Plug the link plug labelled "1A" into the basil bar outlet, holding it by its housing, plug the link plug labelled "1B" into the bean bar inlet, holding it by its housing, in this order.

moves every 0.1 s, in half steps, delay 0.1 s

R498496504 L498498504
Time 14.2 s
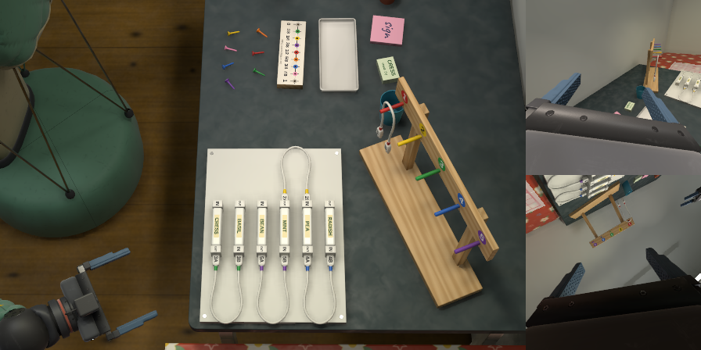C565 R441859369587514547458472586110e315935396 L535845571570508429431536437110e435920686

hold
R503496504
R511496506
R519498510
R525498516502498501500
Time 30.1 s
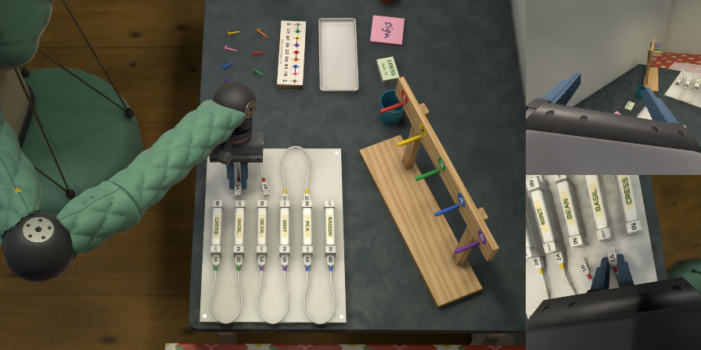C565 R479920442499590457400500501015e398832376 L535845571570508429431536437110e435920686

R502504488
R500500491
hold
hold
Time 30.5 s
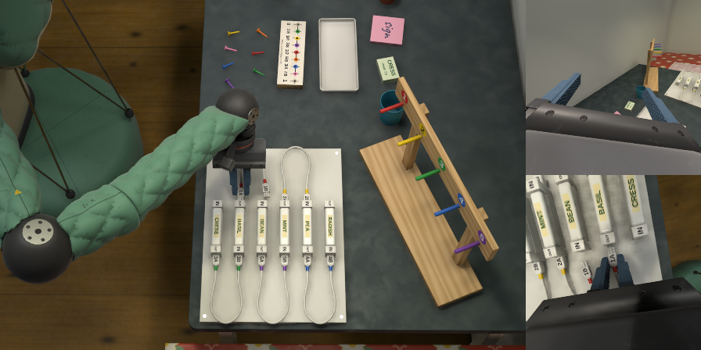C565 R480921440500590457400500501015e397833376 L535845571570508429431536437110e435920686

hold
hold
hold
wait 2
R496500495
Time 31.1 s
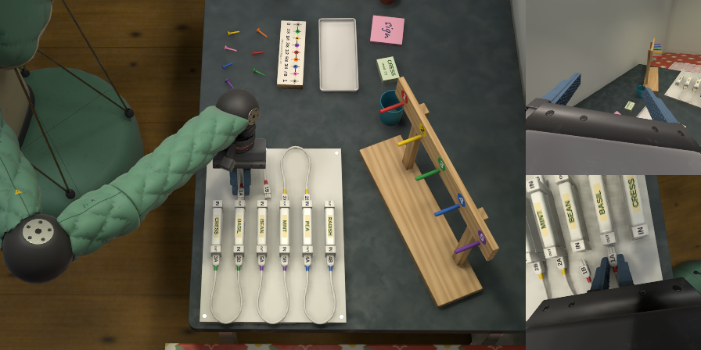C565 R480921440500590457400500501015e397833376 L535845571570508429431536437110e435920686

R496502491
R497500489
R499496490
R499498490
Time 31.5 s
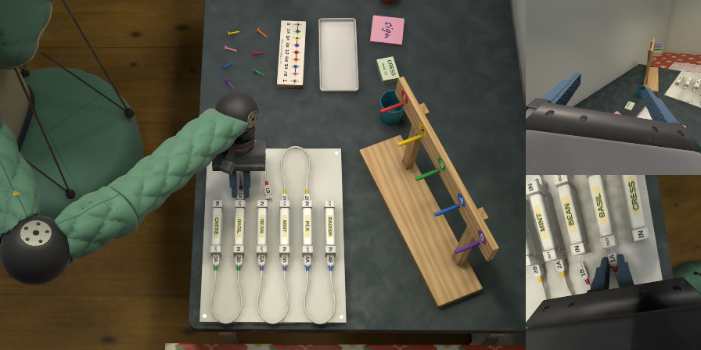C565 R480922439500591458400500501015e396834375 L535845571570508429431536437110e435920686

R497498494500500500500
R498498495
hold
hold
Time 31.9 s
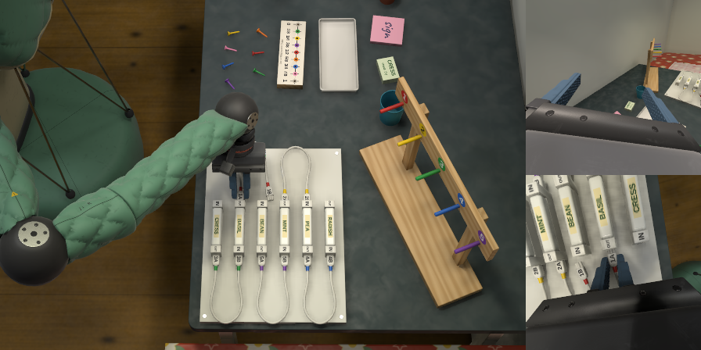C565 R480922438500591458400500501015e396834375 L535845571570508429431535437110e435920686

R499498490
R498498483
R498498478
R498498478
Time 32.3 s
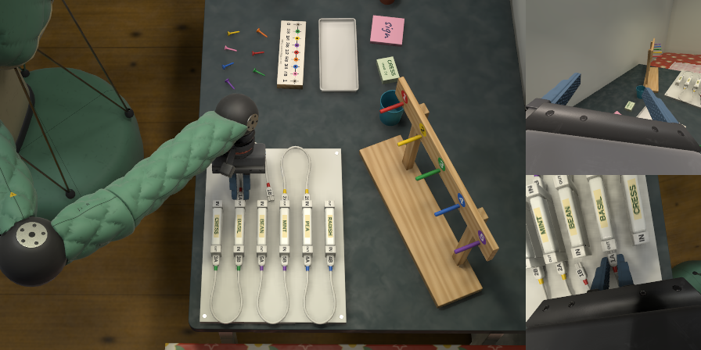C565 R480922437500591459400500501015e395834374 L535845572570508429431535437110e435920686

hold
R499498490
R497498496 L498496499
R499498502
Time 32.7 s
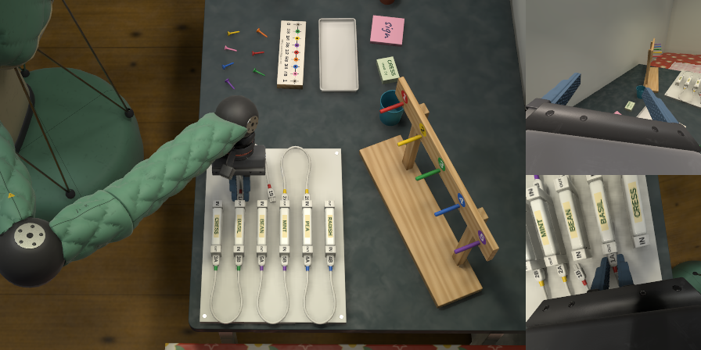C565 R480922437500591459400500501015e394834374 L535845572570508429431535437110e435920686

R498498504
L496498500
R497498501
L497496501
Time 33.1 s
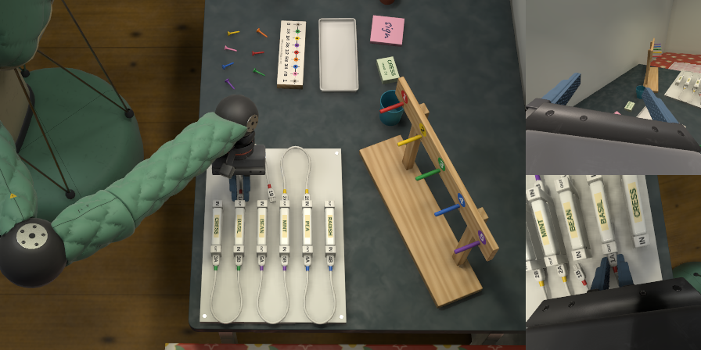C565 R480922437500591458400500501015e395834374 L535845571570508429431536437110e435920686

hold
hold
R498496504
L499498502
hold
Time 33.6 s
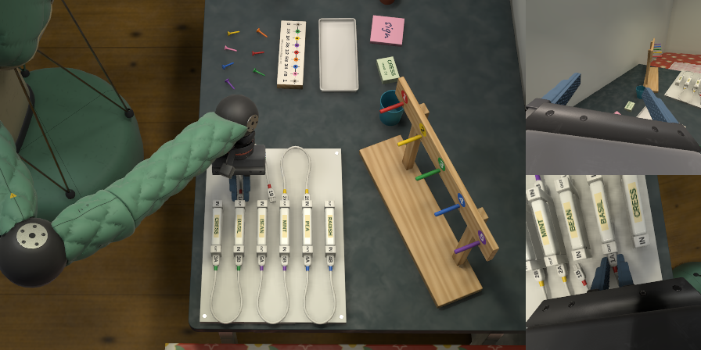C565 R480922437500591457400500501015e395834374 L535845571570508429431536437110e435920686

hold
hold
R499496502500500500500
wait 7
R499496502500500500510
hold
hold
